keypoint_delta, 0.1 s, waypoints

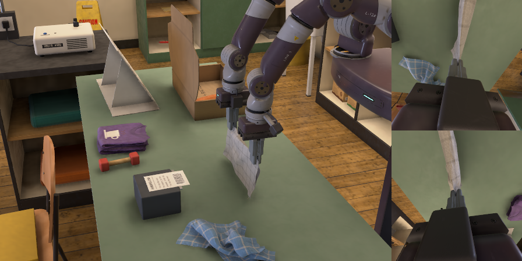R 107 681 1332, -1 100 0, -97 -1 -26, 2. L 159 681 1127, -1 100 0, 97 1 24, 2. Base. Camera 815, 0 47 89, 100 1 0

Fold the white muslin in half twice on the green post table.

R517490504507500502497500501 L518490504498500500506500502 B500500500
